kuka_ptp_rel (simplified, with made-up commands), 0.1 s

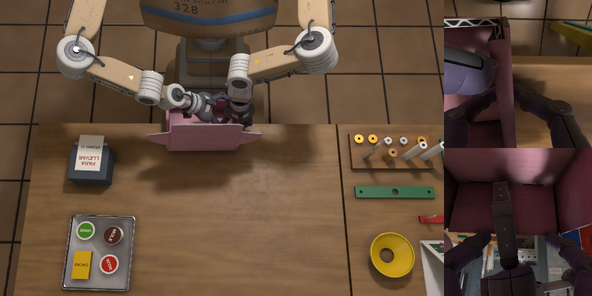R joints 93 15 -112 99 -20 6 -9, 358 78 886, -5 76 -65, -100 -6 0, 64, tips 0 -40 146, 0 40 147. L joints 103 4 -116 103 -65 -5 102, 380 100 821, 17 2 -98, -7 100 0, 3, tips 0 -2 144, 0 -21 144. Torso joints 455. Base. Camera 859 46 2103, -31 0 -95, -1 100 0

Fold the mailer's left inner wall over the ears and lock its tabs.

R: PTP_REL {A1 -0.31, A2 0.91, A3 0.09, A4 0.49, A5 0.64, A6 0.14, A7 -0.56}
R: GRIP(64.2)
L: GRIP(0.0)
